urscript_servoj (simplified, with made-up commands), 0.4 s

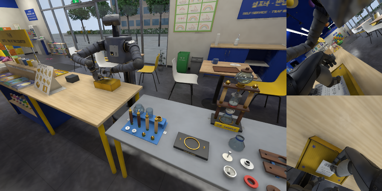R joints 72 25 -88 105 94 -93 86, 326 -27 902, -85 6 -52, 52 -8 -85, 0, tips 16 40 124, 17 52 125, 6 45 65, -10 42 57, -22 41 52. L joints 70 42 -116 134 -8 -4 60, 231 -52 910, -7 -57 -82, 9 81 -57, 40, tips 15 -20 124, 21 -74 125, 4 -74 125, -12 -75 122, -28 -77 109. Torso joints 699. Base. Camera 1155 980 1394, -73 -45 -51, -50 87 -4
right: servoj([1.2573, 0.4391, -1.5335, 1.8340, 1.6444, -1.6161, 1.5007])
right: rq_move(255)
right: set_thumb([0.016, 0.040, 0.124])
right: set_index([0.017, 0.052, 0.125])
right: set_middle([0.006, 0.045, 0.065])
right: set_ring([-0.010, 0.042, 0.057])
right: set_little([-0.022, 0.041, 0.052])
left: servoj([1.2295, 0.7403, -2.0252, 2.3392, -0.1435, -0.0785, 1.0553])
left: rq_move(150)
left: set_thumb([0.015, -0.020, 0.124])
left: set_index([0.021, -0.074, 0.125])
left: set_middle([0.004, -0.074, 0.125])
left: set_ring([-0.012, -0.075, 0.122])
left: set_little([-0.028, -0.077, 0.109])
set_torso([0.699])
set_base([0.000, 0.000, 0.0000])

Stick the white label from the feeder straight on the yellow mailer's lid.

right: servoj([1.2576, 0.4386, -1.5334, 1.8342, 1.6444, -1.6162, 1.5017])
right: set_thumb([0.017, 0.045, 0.122])
right: set_index([0.018, 0.049, 0.123])
right: set_middle([0.006, 0.044, 0.065])
right: set_ring([-0.011, 0.042, 0.058])
right: set_little([-0.021, 0.041, 0.052])
left: servoj([1.2121, 0.7439, -2.0206, 2.3182, -0.1511, -0.0595, 1.0483])
left: set_thumb([0.015, -0.019, 0.124])
left: set_little([-0.028, -0.077, 0.110])
set_base([0.000, 0.000, -0.0004])
